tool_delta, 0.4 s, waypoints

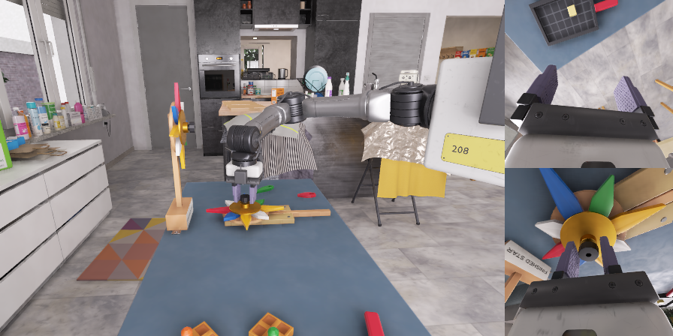R -25 332 779, 0 100 0, 97 0 -24, 36. L 308 110 203, -24 95 20, 60 -2 80, 94. Base. Camera 1159, 0 30 95, 100 1 0

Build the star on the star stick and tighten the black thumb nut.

R500500500500500477500 L500500500 B500500500
